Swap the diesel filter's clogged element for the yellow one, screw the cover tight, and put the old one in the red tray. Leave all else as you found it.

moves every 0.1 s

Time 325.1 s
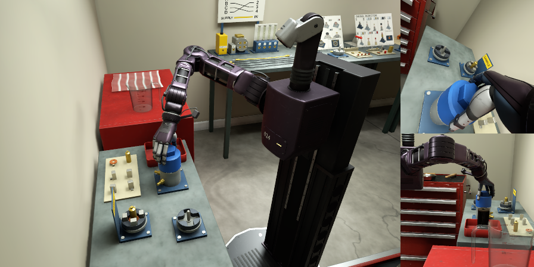C531 R470644449500600501453501412075t513495605i518583605m503582605r489577602l477576591e492584533

R501501500499550500500
R501501500500554500500
R501501499500556501500e480484456
R502501499501556501500t500543498r501495500e484467442
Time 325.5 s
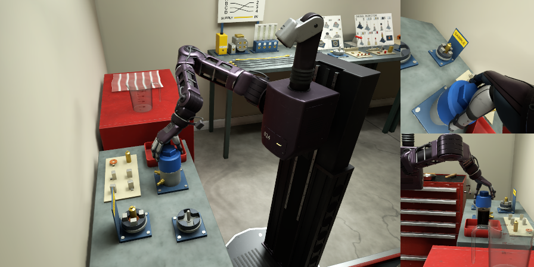C531 R470644449501600500407501464075t514495605i518582605m503582605r489577602l477576591e486581523

R501501499501556500500e492455433
R501501499501556500500e502450428
R501500500501552501500e509457433
R501500500501546501500e512468443
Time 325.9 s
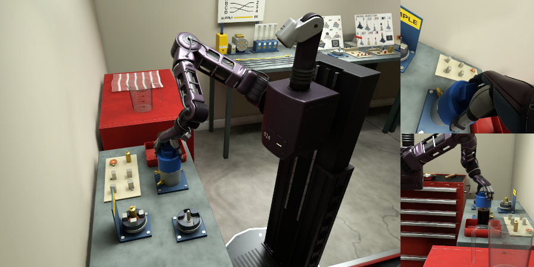C531 R470644448500600499407500536075t511495605i518582605m503582605r489577602l477576591e485564497

R501500500501539500500e513477454
R502500500501534500500e513482461
R502500500501528500500t507544499r501494500e512486469
R502500500500523500500t509543499e510490475
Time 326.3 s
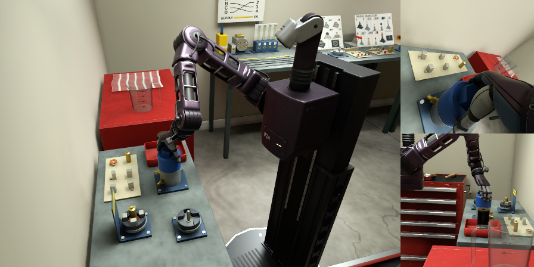C531 R470644448500600500432500574074t504495604i521581605m505583605r489578602l477576591e490556481

R503500501500515500500t515543499
R503500501t521543500
Rt525543500m497483499
R503500501500504499500t527543499i493471498m496483499
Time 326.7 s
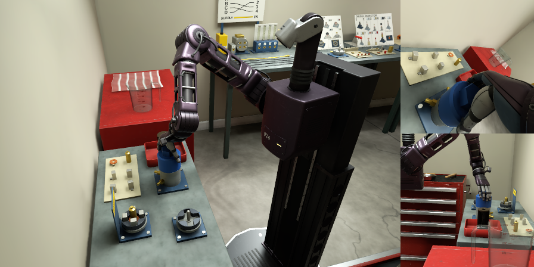C531 R470644448499600500440500580073t500496603i523581605m506583605r490579602l477576591e492554478

Rt529544499r499493500
hold
Rt516529503i494480500m499489500r500496500
Rt502507502i498495501m501498500r501501500
